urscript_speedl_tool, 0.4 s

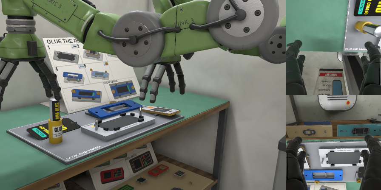R 69 204 853, 0 100 0, -64 0 -77, 126, tips 18 -74 147, 18 74 147, -18 74 147, -18 -74 147. L -263 184 660, 0 100 0, 65 0 76, 126, tips 18 74 147, 18 -74 147, -18 -74 147, -18 74 147. Base. Camera 1192, 1 24 97, 100 -4 0

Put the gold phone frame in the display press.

speedl(in_tool([-0.015, -0.018, 0.008, 0.00, 0.00, 0.00]), a=5) # right
rq_move(0) # right
set_thumb([0.000, 0.007, 0.000]) # right
set_index([0.000, -0.005, 0.000]) # right
set_middle([0.000, -0.005, 0.000]) # right
set_ring([0.000, 0.005, 0.000]) # right
speedl(in_tool([0.007, 0.018, 0.001, -0.01, -0.01, 0.09]), a=5) # left
rq_move(0) # left
set_thumb([0.000, -0.008, 0.000]) # left
set_index([0.000, 0.008, 0.000]) # left
set_middle([0.000, 0.008, 0.000]) # left
set_ring([0.000, -0.008, 0.000]) # left
set_base([0.001, 0.001, 0.001])
